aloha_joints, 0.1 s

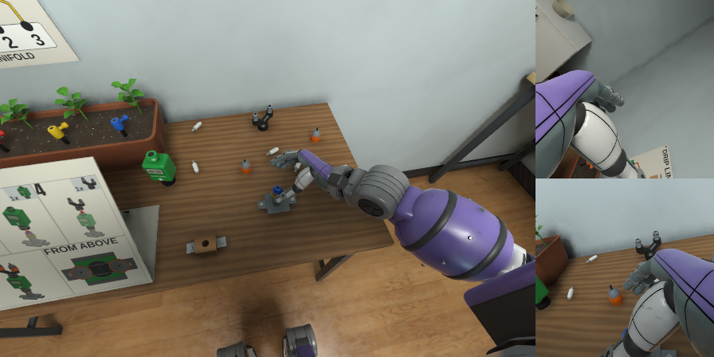R joints 17 46 -23 125 31 -36 70, 421 -101 108, 13 75 -65, 99 -17 -1, 85, tips 15 -3 125, 21 96 125, 4 98 125, -12 99 122. L joints 56 130 18 136 -107 99 3, 351 397 668, 95 30 -11, 32 -93 20, 96, tips 15 12 123, 21 -106 124, 4 -106 125, -13 -107 122. Torso joints 433. Base. Head -13 58. Camera 152 -16 561, 52 -12 -85, -22 -97 0
[0.972, 2.270, 0.315, 2.374, -1.860, 1.730, 0.059, 1.00, 0.015, 0.012, 0.123, 0.021, -0.106, 0.124, 0.004, -0.106, 0.125, -0.013, -0.107, 0.122, 0.302, 0.798, -0.399, 2.185, 0.536, -0.620, 1.219, 0.88, 0.015, -0.003, 0.125, 0.021, 0.096, 0.125, 0.004, 0.098, 0.125, -0.012, 0.099, 0.122, 0.433, 0.000, 0.000, 0.000, -0.226, 1.011]

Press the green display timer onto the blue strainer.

[0.973, 2.269, 0.314, 2.374, -1.861, 1.730, 0.058, 1.00, 0.015, 0.012, 0.123, 0.021, -0.106, 0.124, 0.004, -0.106, 0.125, -0.013, -0.107, 0.122, 0.413, 0.624, -0.455, 2.175, 0.423, -0.785, 1.241, 0.84, 0.015, -0.002, 0.125, 0.021, 0.095, 0.125, 0.004, 0.096, 0.125, -0.012, 0.096, 0.122, 0.433, 0.000, 0.000, 0.000, -0.225, 1.011]
